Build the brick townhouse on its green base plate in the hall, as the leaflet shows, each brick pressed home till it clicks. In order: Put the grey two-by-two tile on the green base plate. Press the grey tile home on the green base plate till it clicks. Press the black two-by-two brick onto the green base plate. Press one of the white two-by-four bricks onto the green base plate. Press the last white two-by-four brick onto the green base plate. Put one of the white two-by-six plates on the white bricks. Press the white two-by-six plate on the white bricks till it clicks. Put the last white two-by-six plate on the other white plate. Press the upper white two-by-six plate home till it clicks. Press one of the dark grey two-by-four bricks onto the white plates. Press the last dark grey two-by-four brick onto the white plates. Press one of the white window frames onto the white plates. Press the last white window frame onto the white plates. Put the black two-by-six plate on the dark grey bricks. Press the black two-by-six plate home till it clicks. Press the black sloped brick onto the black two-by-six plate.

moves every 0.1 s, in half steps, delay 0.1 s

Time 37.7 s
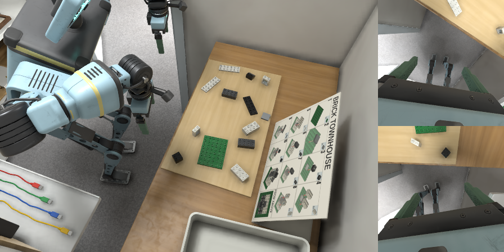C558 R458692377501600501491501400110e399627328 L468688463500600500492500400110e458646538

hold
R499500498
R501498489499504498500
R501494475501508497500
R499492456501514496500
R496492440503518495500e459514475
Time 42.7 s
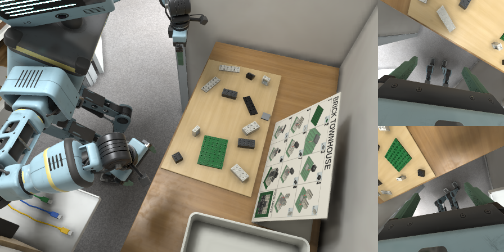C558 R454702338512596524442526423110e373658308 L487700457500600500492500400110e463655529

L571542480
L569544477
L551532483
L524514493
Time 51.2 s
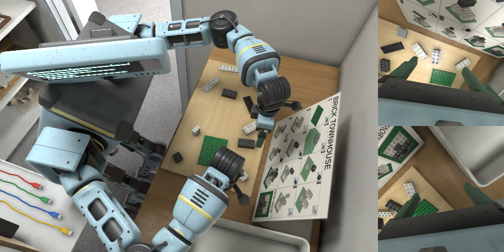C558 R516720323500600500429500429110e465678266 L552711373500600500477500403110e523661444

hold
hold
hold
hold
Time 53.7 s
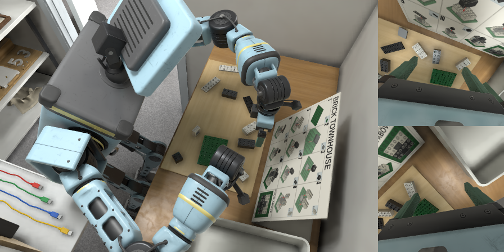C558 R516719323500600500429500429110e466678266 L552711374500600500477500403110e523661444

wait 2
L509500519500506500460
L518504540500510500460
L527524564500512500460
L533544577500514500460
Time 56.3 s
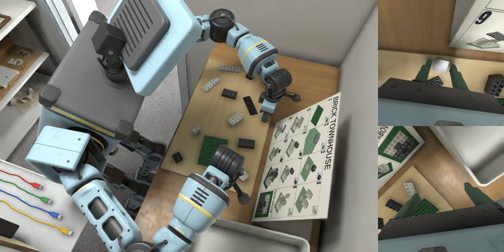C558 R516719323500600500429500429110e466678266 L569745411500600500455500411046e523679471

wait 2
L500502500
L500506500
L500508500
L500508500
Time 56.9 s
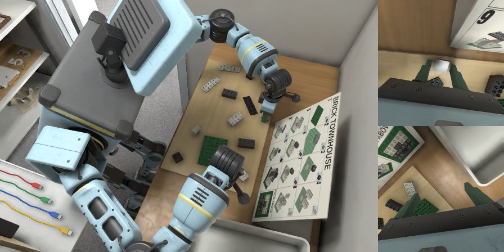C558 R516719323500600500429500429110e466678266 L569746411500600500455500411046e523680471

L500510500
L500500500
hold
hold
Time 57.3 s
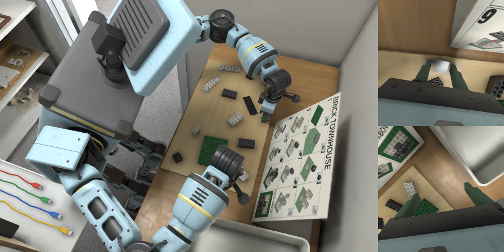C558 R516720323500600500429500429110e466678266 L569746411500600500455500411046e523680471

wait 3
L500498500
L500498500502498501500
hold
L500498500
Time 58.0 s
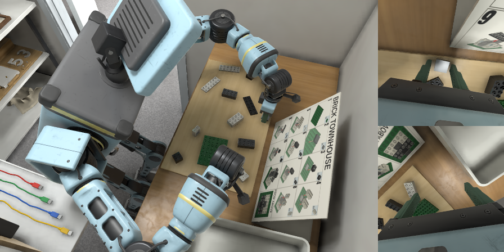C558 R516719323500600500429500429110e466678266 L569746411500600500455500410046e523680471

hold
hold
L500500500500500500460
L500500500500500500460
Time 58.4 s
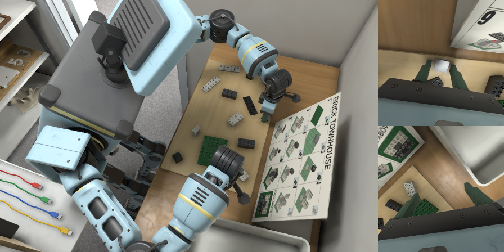C558 R516719323500600500429500429110e466678266 L569746411500600500455500410046e523679471

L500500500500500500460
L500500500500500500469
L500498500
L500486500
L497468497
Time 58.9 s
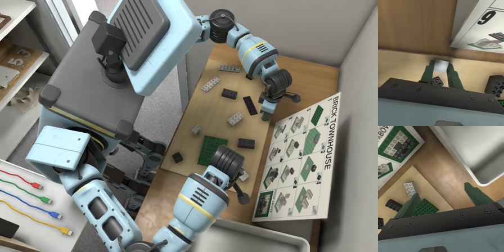C558 R516719323500600500429500429110e466678266 L569746411500600501455500410031e523679471

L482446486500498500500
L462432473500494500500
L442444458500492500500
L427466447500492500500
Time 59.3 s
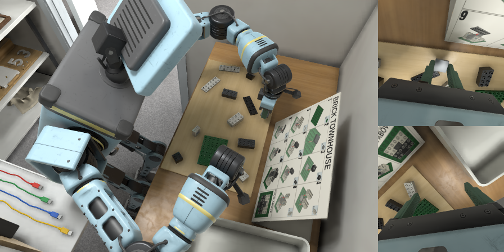C558 R516720323499600500429500429110e466678266 L567737409500600500457500410031e523675472

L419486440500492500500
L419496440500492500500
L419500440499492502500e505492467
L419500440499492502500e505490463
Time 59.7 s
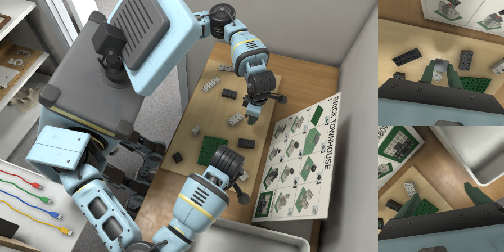C558 R516720323499600500429500429110e466678266 L549731396501600500463501407031e524672468

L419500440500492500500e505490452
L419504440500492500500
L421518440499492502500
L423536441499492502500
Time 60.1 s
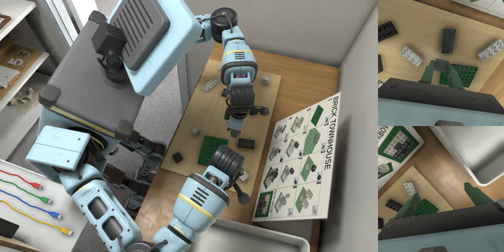C558 R516719323500600500429500429110e466678266 L532731383501600500469501405031e525670459

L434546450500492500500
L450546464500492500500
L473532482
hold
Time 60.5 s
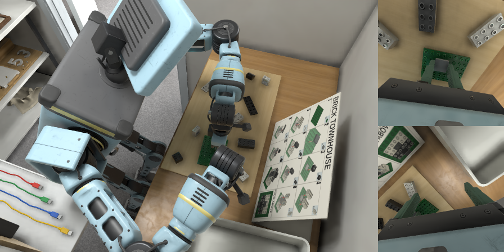C558 R516720323499600500429500429110e466678266 L518739372500600501474501403031e525675447

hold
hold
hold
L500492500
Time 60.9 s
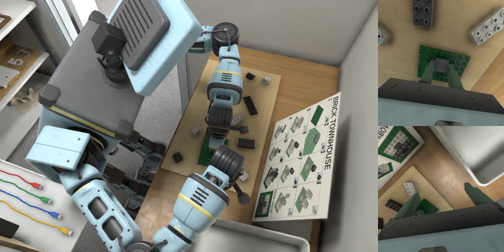C558 R516719323500600500429500429110e466678266 L517741372500600500475500403031e525676447

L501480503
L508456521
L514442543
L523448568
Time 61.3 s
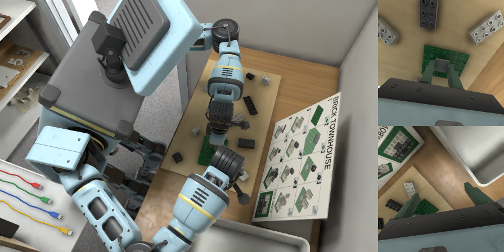C558 R516720323500600500429500429110e466678266 L518734374500600500475500403031e525673449

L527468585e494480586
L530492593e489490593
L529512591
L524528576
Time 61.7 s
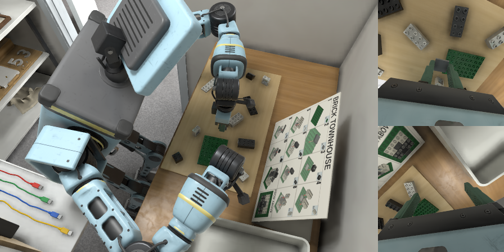C558 R516719323500600500429500429110e465677266 L523729393500600500475500403031e524669466

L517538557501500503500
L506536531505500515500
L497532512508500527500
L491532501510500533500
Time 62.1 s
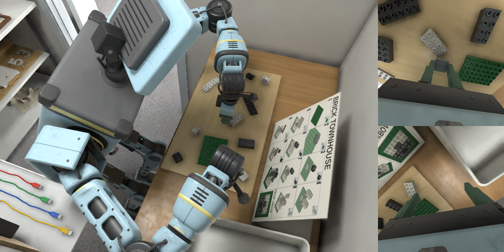C558 R516719323500600500429500429110e465677266 L526736403496600501475500403031e521673478

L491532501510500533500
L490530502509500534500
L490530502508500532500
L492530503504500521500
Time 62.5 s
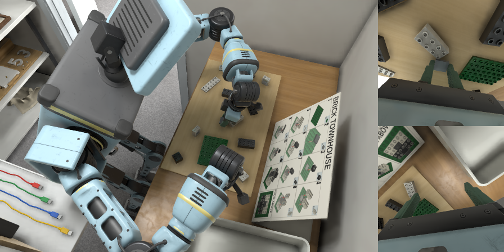C558 R516719323500600500429500429110e465677266 L524741403469595509475500403032e523679472

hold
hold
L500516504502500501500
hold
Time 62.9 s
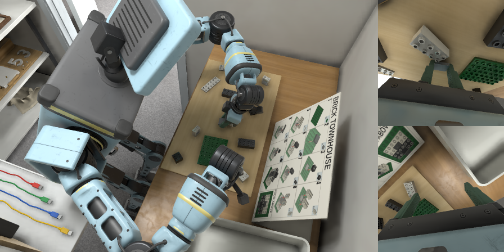C558 R516719323500600500429500429110e465677266 L524742403463592510475500403031e523681470

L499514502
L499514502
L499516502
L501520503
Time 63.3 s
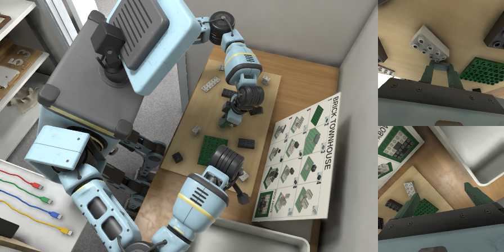C558 R516719323500600500429500429110e465677266 L524743403463592510475501403031e523681470

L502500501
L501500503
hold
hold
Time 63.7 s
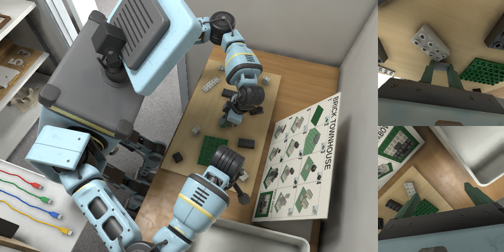C558 R516720323499600500429500429110e465677266 L524743403463592510475501403031e523681470

hold
hold
L500498500500500500515
hold
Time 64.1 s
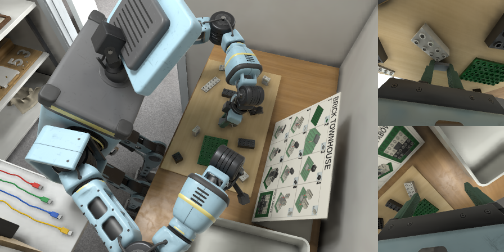C558 R516719323500600500429500429110e465677266 L524743403463592510475501403031e523681470

hold
hold
L502498501
L507482499
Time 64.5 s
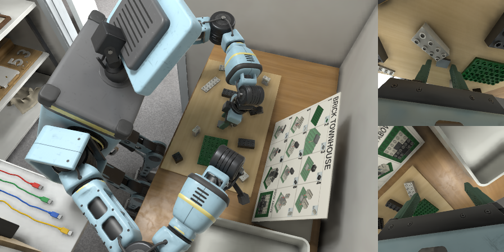C558 R516719323500600500429500429110e465677266 L524743403463592510475501403046e523681470

L512466497497500497500
L508462497494500484500
L499470502492500473500
L494474504493500466500
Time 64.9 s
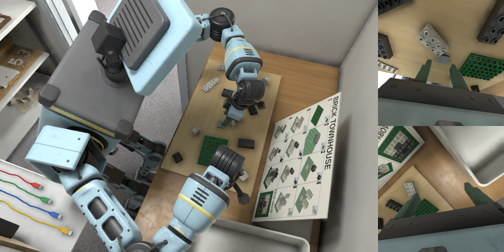C558 R516720323499600500429500429110e465677266 L525736403470595508475500403046e523678472

L494474504491500466500
L495474502490500467500
L495476502491500470500
L497484501495500481500e495482513
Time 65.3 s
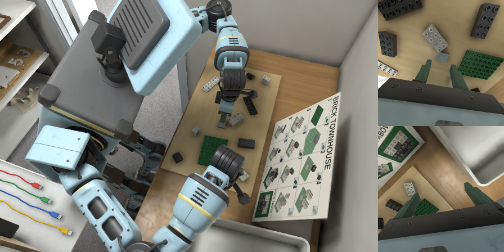C558 R516719323500600500429500429110e465677266 L524731403494600501475500403046e521673478

Le498488506
L500500500
hold
L498506499
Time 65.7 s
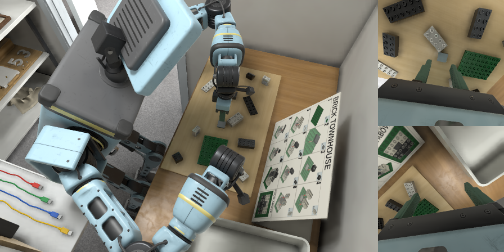C558 R516719323499600500429500429110e465677266 L524729404500600500475500403046e520670480

L495538496
L493572495500502500500
L495580496
L498564499
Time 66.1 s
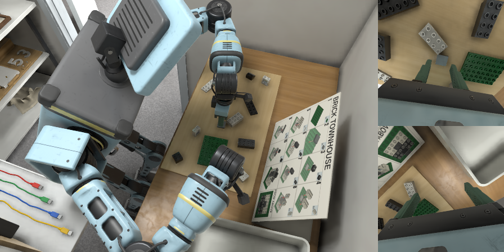C558 R516719323500600500429500429110e465677266 L523737403500600500474500403046e521674479

L500536500
L500512500
hold
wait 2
L500500500500500500460
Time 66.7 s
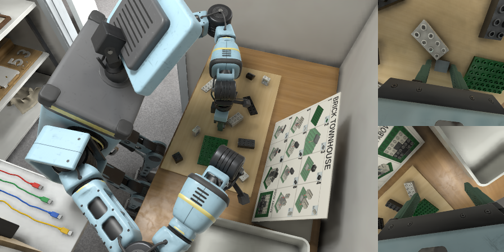C558 R516719323500600500429500429110e465677266 L523746403500600500474500403046e521679479

L500500500500500500460
L500500500500500500460
hold
L500496500
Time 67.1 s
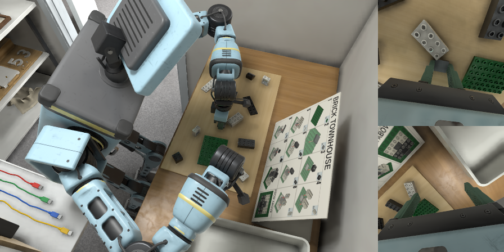C558 R516719323500600500429500429110e465677266 L523746403500600500474500403031e521679479

L500486500
L498466488e503476493
L494438467e508460471
L488432441
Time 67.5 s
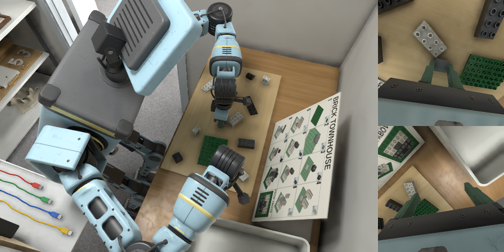C558 R516720323499600500429500429110e465677266 L523742402500600500474500403031e521677478

L484446419
L481480407500498500500
L480512404500498500500
L482536414
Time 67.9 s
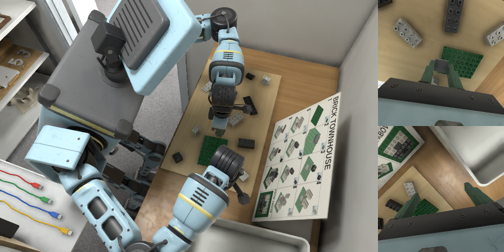C558 R516720323499600500429500429110e465677266 L520732386500600500474500403031e524671462

L486548431
L491542455
L497522481
L500504496
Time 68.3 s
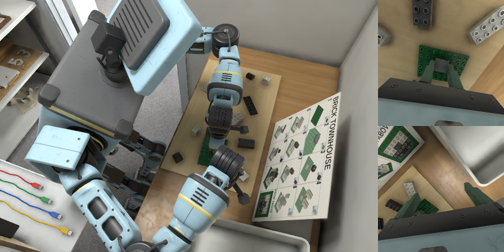C558 R516720323499600500429500429110e465677266 L517740371500600500475500403031e525677447

hold
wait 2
L500506500
L499514497500498500500
L499514497
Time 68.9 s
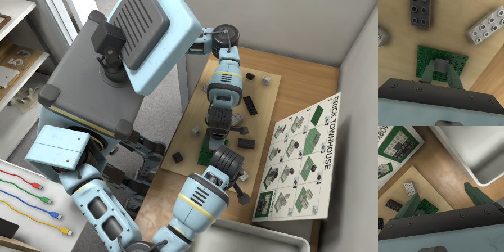C558 R516719323500600500429500429110e465677266 L517741371500600500475500403031e525677446

L500508500
hold
hold
L500500500
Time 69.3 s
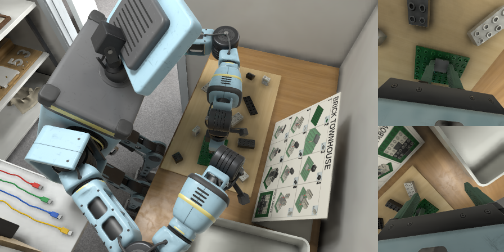C558 R516719323500600500429500429110e465677266 L517743370500600500476500403031e525679446

Le500492496
hold
hold
hold
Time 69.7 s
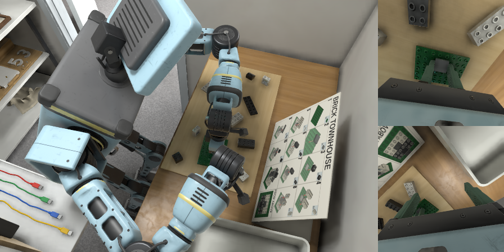C558 R516720323499600500429500429110e465677266 L517743370500600500476500403031e525677446

L500500500500500500511
hold
hold
hold
L500496500
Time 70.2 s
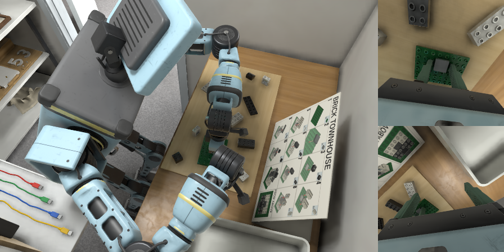C558 R516719323500600500429500429110e465677266 L517743370500600500476500403042e525677446

L500488500
L500486500
L500492500
hold
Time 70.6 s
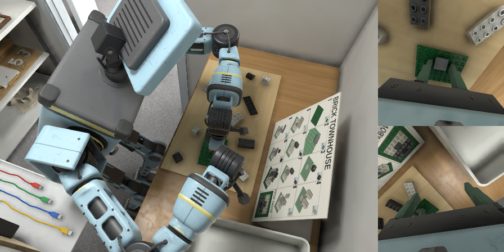C558 R516719323500600500429500429110e465677266 L517741370500600500476500403042e525677446

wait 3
L500500500500500500460
L500500500500500500460
L500500500500500500462
hold
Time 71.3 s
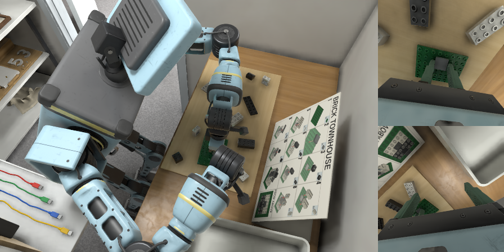C558 R516719323500600500429500429110e465677266 L517741370500600500476500403024e525676446

hold
hold
L500504500
L500508500
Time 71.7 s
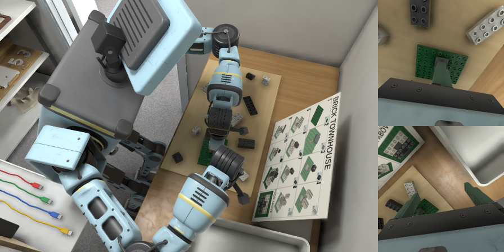C558 R516719323500600500429500429110e465677266 L517741370500600500476500403000e525676446

L500512500
L500512500
L500514500
L500518500
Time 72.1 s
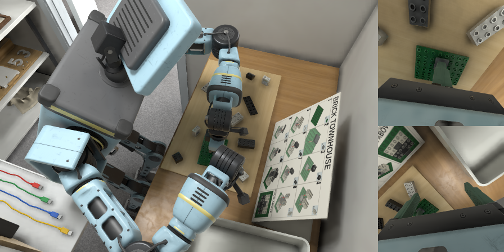C558 R516719323500600500429500429110e465677266 L517742370500600500476500403000e525677446

L500520500
L500522500
hold
L500524500
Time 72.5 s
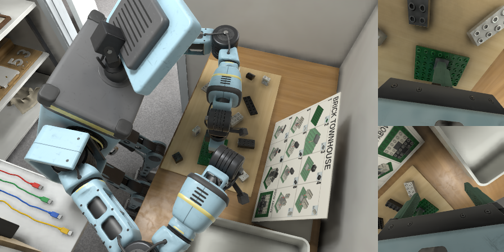C558 R516719323500600500429500429110e465677266 L517743370501600500476500403000e525678446

L500514500
L500494500
L500486500
L500486500
hold
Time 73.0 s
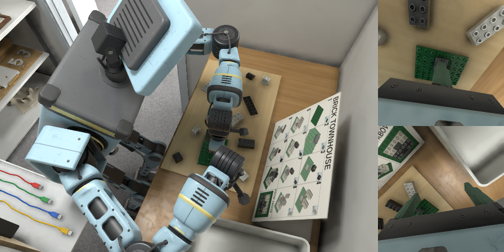C558 R516720323499600500429500429110e465677266 L517742370500600500476500403000e525677446

hold
hold
L475470498500480500540
L444442494500458500540
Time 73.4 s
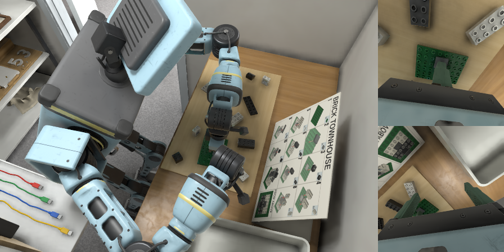C558 R516720323500600500429500429110e465677266 L516741370500600500477500403000e525677446

L414446487500448500540
L395472486500448500527e493472460
L386488486500448500500
L388498487500446500500
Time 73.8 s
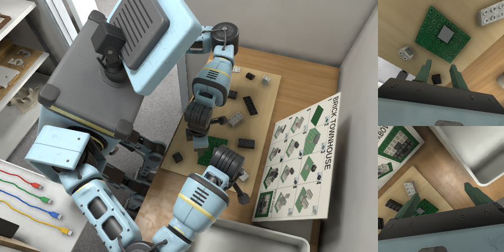C558 R516720323499600500429500429110e465677266 L497731368501600500514500401046e524671441

L405510488500446500500
L430520492499450502500
L463516495499468502500
L487506499
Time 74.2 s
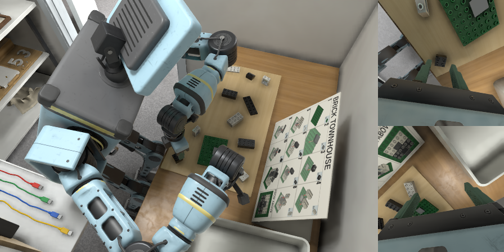C558 R516719323500600500429500429110e465677266 L480733365501600500546500411046e521670429

hold
hold
hold
L503522497
L504544495
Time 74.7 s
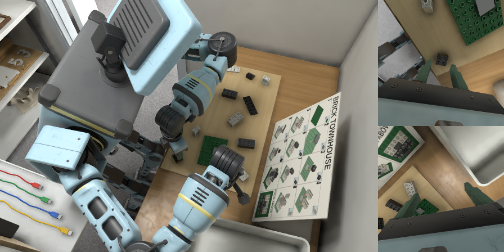C558 R516719323500600500429500429110e465677266 L478734365501600500550499414046e521670428

L502550496
L500542500
L500524500
L500508500
